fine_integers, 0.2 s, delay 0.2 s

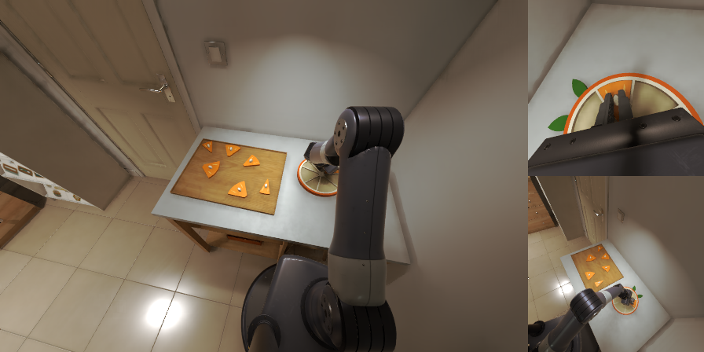R 618 75 37, 48 -46 -74, -68 -73 1, 11. Base. Camera 9 182 699, 54 22 -81, 38 -92 0
61755,7491,3689,25212,-9837,9582,1117,0,0,0

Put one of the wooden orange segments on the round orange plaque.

61698,7473,3710,25211,-9838,9583,2617,0,0,0
